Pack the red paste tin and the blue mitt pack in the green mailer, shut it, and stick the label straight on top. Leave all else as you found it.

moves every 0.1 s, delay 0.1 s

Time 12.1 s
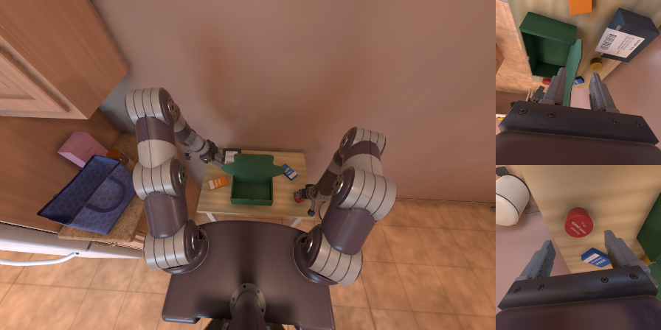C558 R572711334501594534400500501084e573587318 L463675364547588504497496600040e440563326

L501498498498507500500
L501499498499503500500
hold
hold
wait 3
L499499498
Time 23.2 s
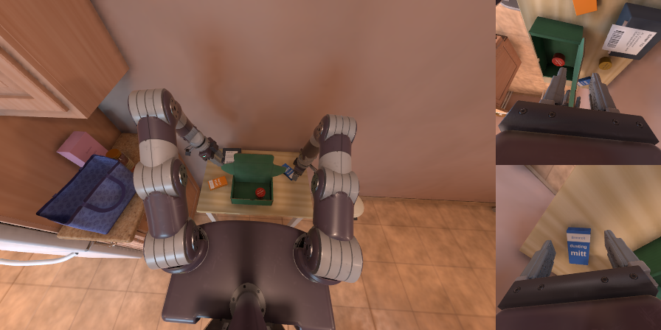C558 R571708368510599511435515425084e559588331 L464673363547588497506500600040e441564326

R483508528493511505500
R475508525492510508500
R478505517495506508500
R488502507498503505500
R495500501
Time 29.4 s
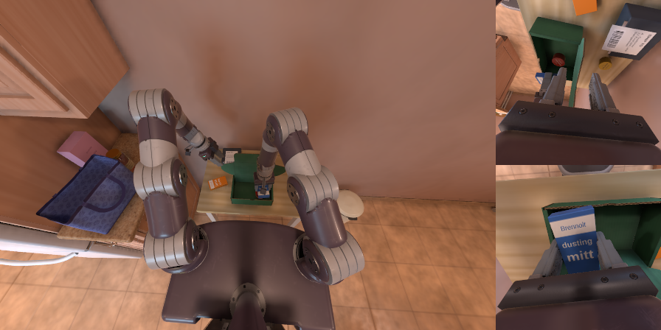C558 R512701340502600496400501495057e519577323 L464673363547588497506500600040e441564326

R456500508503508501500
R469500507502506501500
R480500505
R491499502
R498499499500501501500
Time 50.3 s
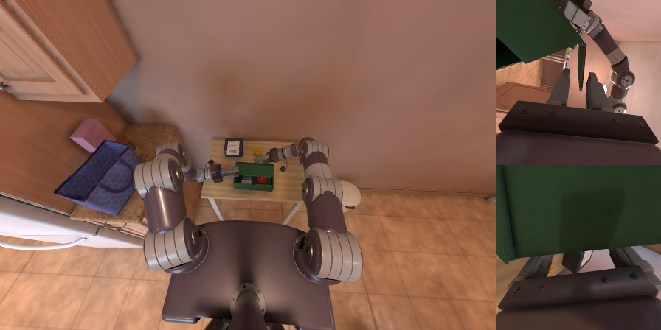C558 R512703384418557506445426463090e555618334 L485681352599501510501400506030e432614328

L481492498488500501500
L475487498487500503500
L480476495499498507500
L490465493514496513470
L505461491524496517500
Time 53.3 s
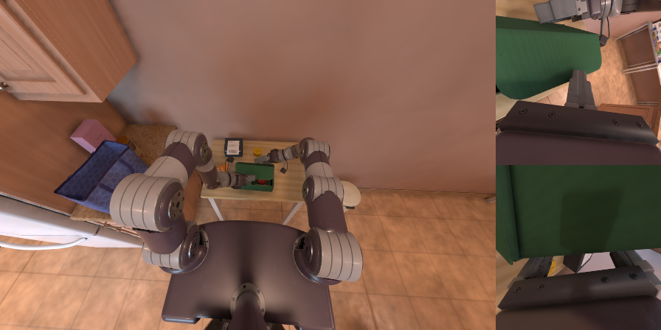C558 R513704383418557509444426462090e555618334 L504683344576556533564444447000e458582311

R499499498502499500500 L500519503498498499500
R499499498502499500500 L500518505496496498500
R500500498502499499500 L500516506491493496500
R500500498 L500514506487490495500
R500500497502498500500 L500512507485488494500
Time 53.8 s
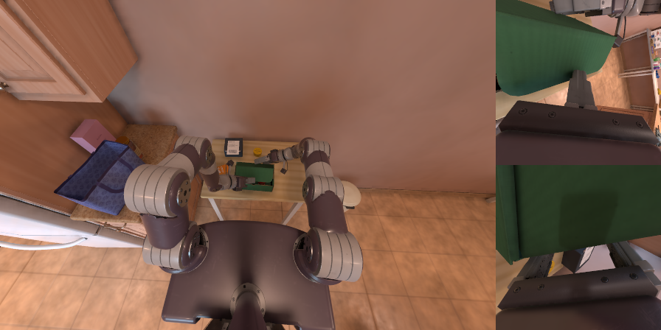C558 R513704383419558509444428458090e555617334 L505693346576555533565437458000e458592316

R499500497502497500500 L500513507484488493500
R499500497503497500500 L501513507485488493500
R499501496505497500500 L500514507485488493500
R499501496505497499500 L500513507486490494500
R499501496504496499500 L500513506488491495500
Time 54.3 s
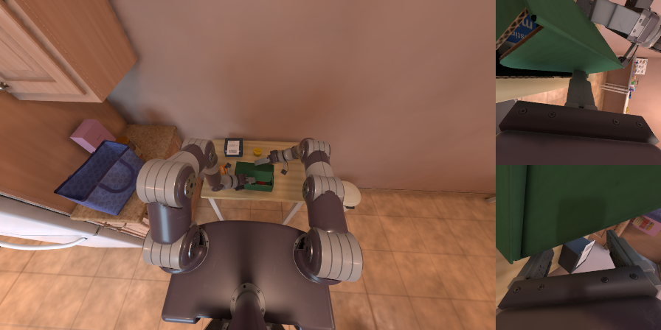C558 R513705382418557509446431451090e555617334 L505700350576555534561421491000e459599320

R499501496504496500500 L500512504491493497500
R500502495505496500500 L500509502494495498500
R500503495505496499500 L500504499
R500503495505496499500 L500501497
R499503495506496499500 L499499495
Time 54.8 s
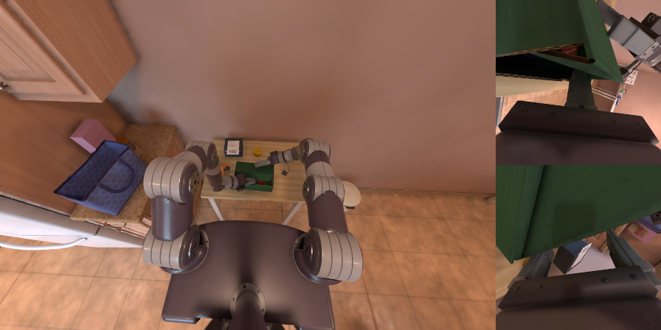C558 R513705381418557509449436442090e555617334 L505705351576556533558419507000e459604322

R499503495506496499500 L499498494
R499503496505496499500 L499498494
R499504496505496499500 L500499494
R500504496505496498500 L500499495
R500504496504497498500 L500499496
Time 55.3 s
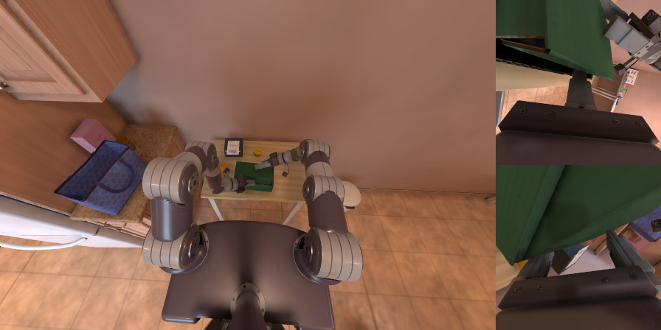C558 R513707380418557509453443433090e555618334 L505705348575556533558419507000e459604322

R499503496503497499500 L500499497
R499502497502498499500 L500499498
hold
hold
hold
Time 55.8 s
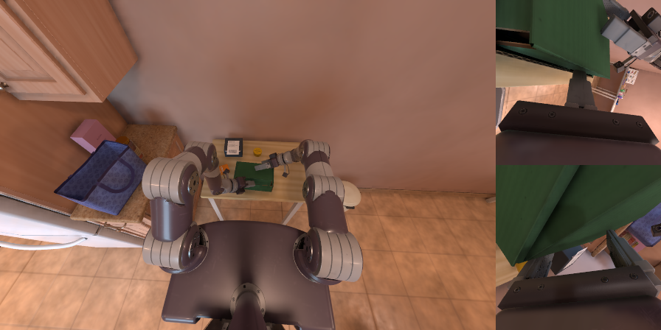C558 R513707379418557509454445430090e555618334 L505705347575556533558419507000e459604321

R499502497501499500500 L496496497
R498503496502498500500 L491492493
R498504495504497499500 L484487487
R498504495505497498500 L478482484500497499500
R499504495505496499500 L476475498498489499500
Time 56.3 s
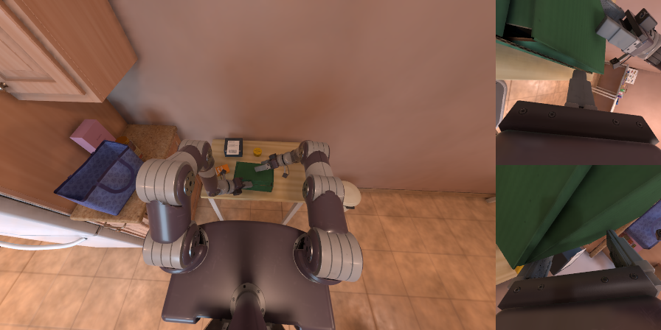C558 R512708378418557509456449426090e555618334 L498700343575556535557418508000e454599319

R499504496505496499500 L478472517497480500529
R499502497506496499500 L479477535496473501500
R499499499507495499500 L479486546496470501540
R498495500510493499500 L477496553497469502516
R497492501513491498500 L475503555496469503500
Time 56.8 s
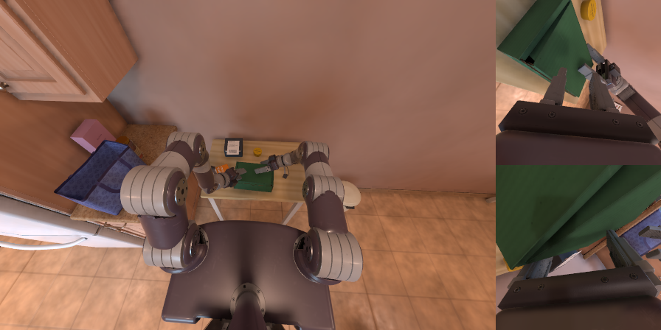C558 R512709378418557508463459417090e555619334 L487692362552560561548421537045e455589317

R496490501515490498500 L474508553496468503500
R496489501516489498500 L474510552496468502500
R496489501516489498500 L475513550495468501500
R496490500515489499500 L478515548494470500500
R496490500514489499500 L485516540494475497500
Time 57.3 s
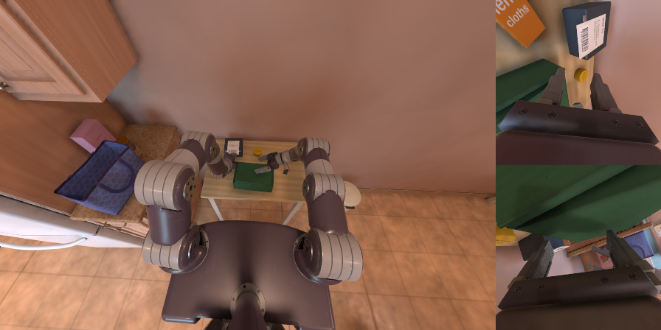C558 R510704378419558509477483404090e554614334 L475698387517566573525426562045e461593321

R496491498513491498474 L492516530494480495500
R495492490508495497500 L497513520495486496500
R493495481501499496463 L500508510497492497500
R492497478497501495500 L500503503
R493498476496503495478
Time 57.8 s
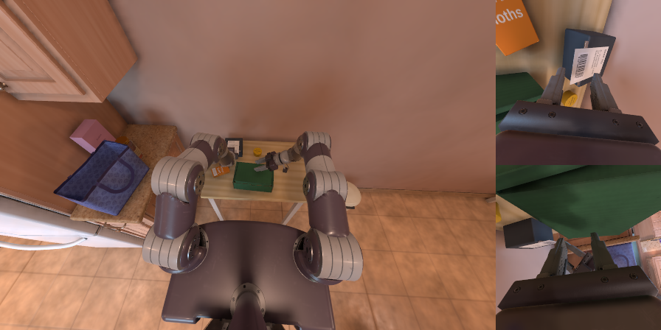C558 R507701373421561509486497401041e551607334 L472705399502572569502431572045e464601326

R493498477495503495500
R493499477495503495481
R493500478496502495500
R494502479498501495500
R495508483502497496500
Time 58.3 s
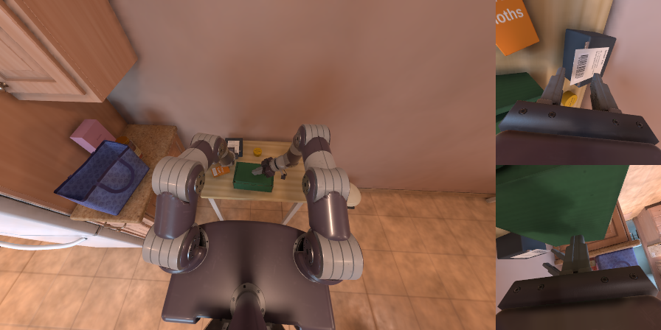C558 R503701361428569508481491402000e546597333 L472705399502572569503430572045e464602327

R497513487506492497500
R498514490508491497500
R499512493508492497500
R499509494507493498500
R499507495505494498500
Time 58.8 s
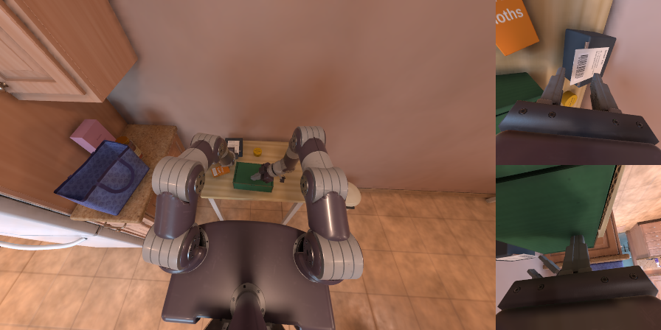C558 R502707357430571507493503400000e544599333 L472705399502572569503430572045e464602327

hold
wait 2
L500499500
hold
L500498500
hold
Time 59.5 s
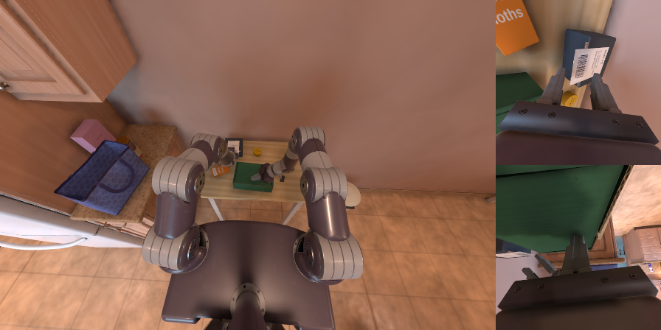C558 R502707358431572508496507400000e543600333 L472705399502572570503430572045e464602327

L499499500
hold
L500499500
L500499500500499500497
R499500497 L501502503
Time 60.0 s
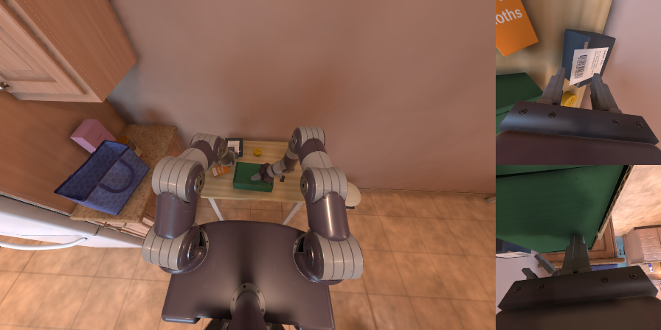C558 R502707358431572508496507400000e544600333 L472704400502572570502430572044e464602327

R500495497 L501506506
R505486503500500500500 L501510509
R512479511 L501511512
R522481520500501500500 L501512512
R528486526 L500512512
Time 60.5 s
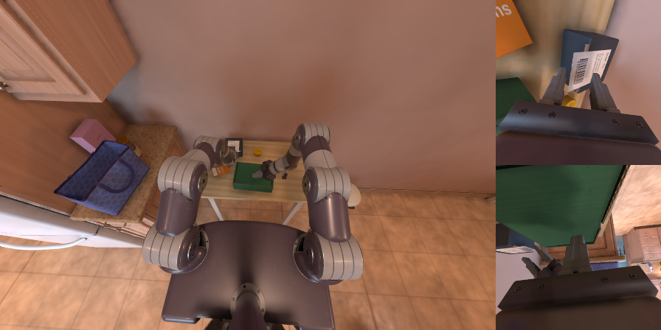C558 R507701361431572508496507400000e547595332 L473710405501572569502431572042e465609330

R529490527 L500510509
R526492523500501500500 L500507507
R518494516 L500500503
R510496509 L499494499
R504498503 L499489497
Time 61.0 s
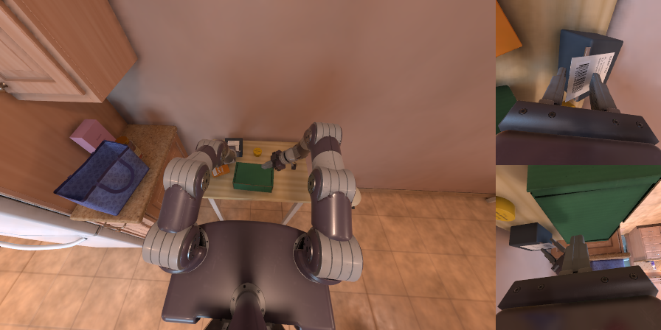C558 R519698372431572508495507400000e555596332 L473712408501572569502431572042e464612330

R501499500 L499487497
R500499499 L500488497
L500491497500500500460
L500495493
L500498490
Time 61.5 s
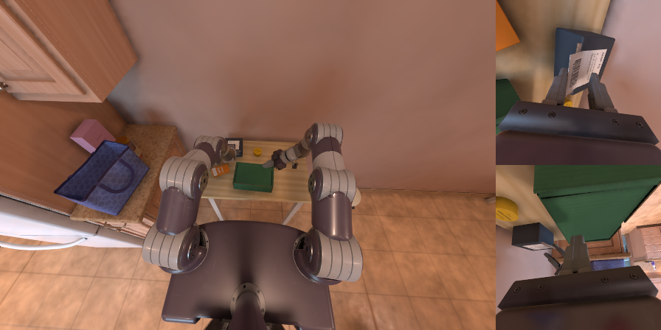C558 R519697372431572508495507400000e555596332 L473708407501572570502430572021e464608330

L499499492
hold
hold
hold
L500501498
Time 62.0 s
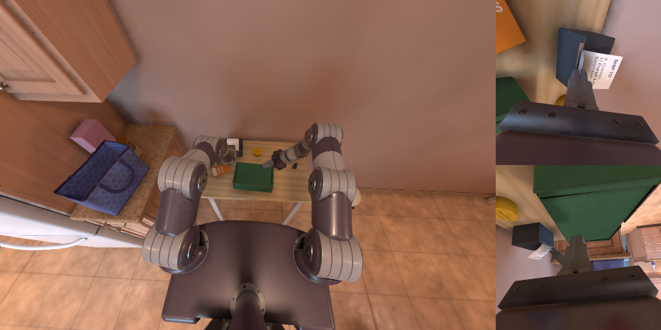C558 R519697372431572508495507400000e555596333 L473707405502571570502430571000e464606329

hold
hold
hold
hold
R499499500
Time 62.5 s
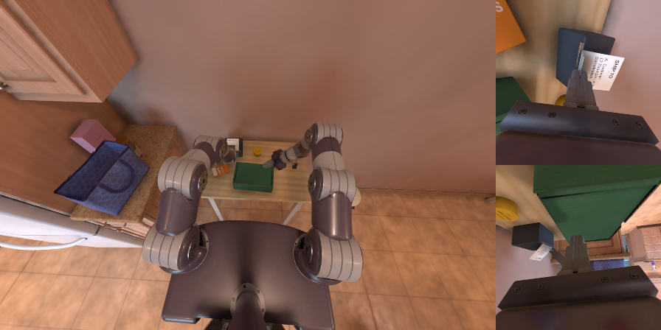C558 R519697372431572508495507400000e555596333 L473707405501571570502430571000e465606329

hold
hold
hold
L499496497502500500500
L499490496506500500500
